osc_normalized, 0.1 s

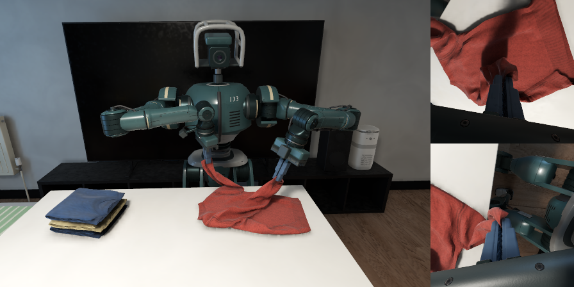R 237 -51 969, -21 3 -98, -90 -40 18, 3. L 406 183 973, -1 -35 -94, 79 58 -22, 3. Base. Camera 1196 -48 1373, -94 3 -33, 3 100 -1

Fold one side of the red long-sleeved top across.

[0.000, 0.000, 0.000, 0.000, 0.000, 0.000, 0.98, 0.044, 0.019, -0.028, -0.006, 0.027, 0.088, 0.98, 0.000, 0.000, 0.000]
